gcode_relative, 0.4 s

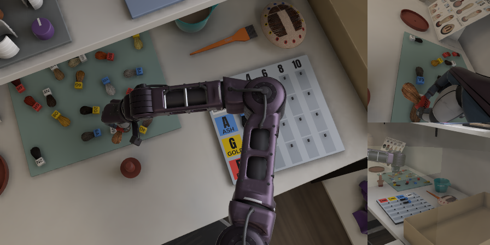R 471 -83 77, -15 -1 -99, 70 71 -11, 8, tips 13 25 104, 13 52 106, 6 38 52, -8 34 48, -18 34 43. Base. Camera 177 -104 1130, 20 -12 -97, -52 -85 0

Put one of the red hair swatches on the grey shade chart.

G91 G1 X-42.1 Y-88.6 Z0.0 A3.8 B4.6 C4.0 S0.0
